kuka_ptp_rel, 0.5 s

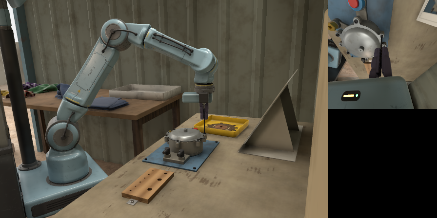R joints 12 29 -29 91 -5 76 68, 507 -273 140, 1 1 -100, 71 -70 0, 3. Torso joints 389. Base. Camera -103 -985 405, 51 83 -24, 85 -53 -4

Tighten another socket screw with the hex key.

PTP_REL {A1 1.86, A2 -4.80, A3 6.36, A4 1.69, A5 -7.47, A6 1.55, A7 -24.36}
GRIP(0.0)
